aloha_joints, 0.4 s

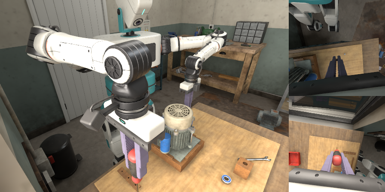R joints 120 31 -124 58 -60 90 99, 583 -299 260, 0 0 -100, -98 -18 0, 29. L joints 101 53 -109 133 89 -78 90, 321 192 97, -1 0 -100, -18 98 1, 8. Torso joints 390. Base. Camera 808 -420 597, -73 49 -49, 57 82 -2
[1.770, 0.918, -1.901, 2.326, 1.547, -1.369, 1.575, 0.06, 2.087, 0.533, -2.156, 1.011, -1.040, 1.566, 1.736, 0.22, 0.390, 0.000, 0.000, 0.000]

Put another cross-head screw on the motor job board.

[1.644, 0.886, -1.999, 2.287, 1.354, -1.263, 1.611, 0.00, 2.088, 0.533, -2.156, 1.011, -1.040, 1.567, 1.737, 0.00, 0.390, 0.000, 0.000, 0.000]
